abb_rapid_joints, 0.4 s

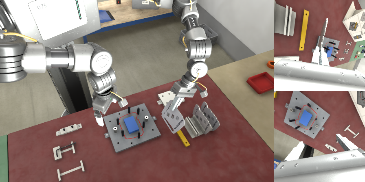R joints 106 5 -114 96 -66 14 -29, 505 -47 206, -1 0 -100, 50 -87 0, 110. L joints 88 35 -108 73 -45 26 -57, 638 216 145, 8 -54 -84, -24 -83 51, 4. Torso joints 855. Camera 914 -244 911, -47 40 -79, 63 78 2
T_ROB_R: MoveAbsJ [106.2,4.6,-113.8,96.0,-66.0,14.3,-28.9], vmax, fine, tool0;
T_ROB_R: g_MoveTo 110.0;
T_ROB_L: MoveAbsJ [88.4,35.0,-108.2,72.8,-45.0,25.8,-56.6], vmax, fine, tool0;
T_ROB_L: g_MoveTo 3.8;
Set_torso [854.6];

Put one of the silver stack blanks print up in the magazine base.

T_ROB_R: MoveAbsJ [101.9,-4.2,-110.6,81.7,-70.2,15.1,-5.4], vmax, fine, tool0;
T_ROB_L: MoveAbsJ [73.0,41.3,-94.9,79.0,-31.5,38.0,-51.1], vmax, fine, tool0;
T_ROB_L: g_MoveTo 0.0;
